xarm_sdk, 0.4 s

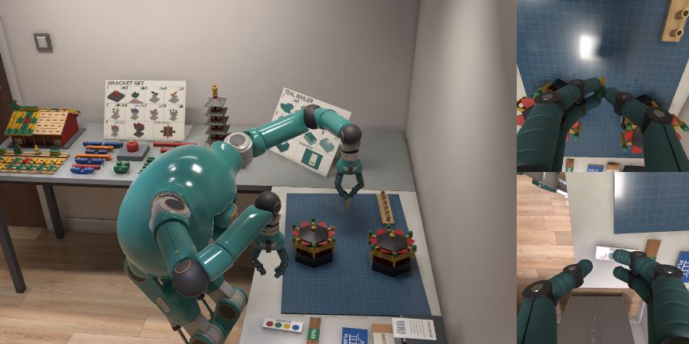R 406 -205 923, 0 0 -100, 94 35 0, 24, tips 0 -21 145, 12 20 146, -12 20 147. L 503 273 935, 1 1 -100, 94 35 1, 3, tips 0 10 144, 12 -10 146, -12 -9 147. Base. Camera 944 -1391 2008, -37 78 -50, 91 41 -3
right.set_servo_cartesian([405.9, -205.0, 922.7, 179.9, 0.3, 110.6])
right.set_gripper_position(161)
right.move_thumb(0.0, -21.0, 145.4)
right.move_index(11.5, 20.0, 146.3)
right.move_middle(-11.5, 20.0, 146.9)
left.set_servo_cartesian([503.2, 273.2, 934.6, 179.4, -0.3, 110.3])
left.set_gripper_position(19)
left.move_thumb(0.0, 10.1, 144.4)
left.move_index(11.5, -10.4, 146.4)
left.move_middle(-11.5, -9.3, 146.6)
base.move(0.0, 0.0, 0.0)

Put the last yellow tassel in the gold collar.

right.set_servo_cartesian([405.9, -205.0, 922.5, 179.9, 0.3, 110.6])
right.set_gripper_position(160)
right.move_thumb(0.0, -20.8, 145.3)
right.move_index(11.5, 19.4, 146.4)
right.move_middle(-11.5, 20.1, 146.8)
left.set_servo_cartesian([484.6, 185.9, 936.5, 179.6, -0.2, 110.3])
left.set_gripper_position(0)
left.move_thumb(0.0, 5.7, 142.5)
left.move_index(11.5, -6.3, 145.0)
left.move_middle(-11.5, -5.4, 145.2)
